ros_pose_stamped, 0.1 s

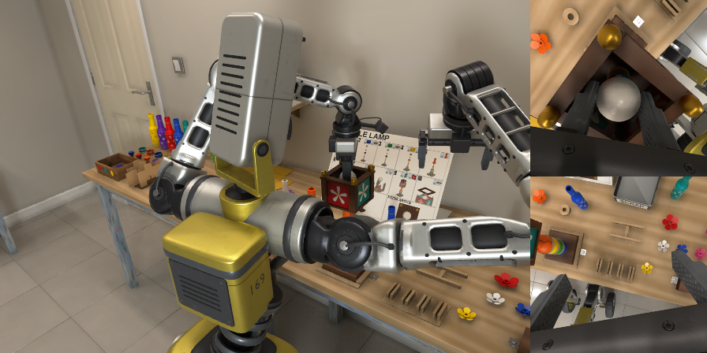R 345 -319 396, 41 12 -91, 28 -96 0, 110. L 388 -65 294, 0 0 -100, -95 -31 0, 43. Base. Camera -498 -443 770, 73 53 -43, 55 -83 -10
right_pose: {position: {x: 0.3447, y: -0.3191, z: 0.3956}, orientation: {x: -0.966, y: -0.138, z: -0.215, w: 0.029}}
right_gripper: {position: 0.1100}
left_pose: {position: {x: 0.3881, y: -0.0651, z: 0.2941}, orientation: {x: -0.809, y: 0.588, z: -0.001, w: 0.000}}
left_gripper: {position: 0.0432}
base: {forward: 0.0000, left: 0.0000, turn_left: 0.000}

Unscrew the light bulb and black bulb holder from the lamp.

right_pose: {position: {x: 0.3448, y: -0.3185, z: 0.3960}, orientation: {x: -0.966, y: -0.138, z: -0.215, w: 0.029}}
left_pose: {position: {x: 0.3886, y: -0.0642, z: 0.2951}, orientation: {x: -0.824, y: 0.566, z: 0.003, w: -0.001}}
left_gripper: {position: 0.0532}
base: {forward: -0.0002, left: 0.0000, turn_left: 0.000}
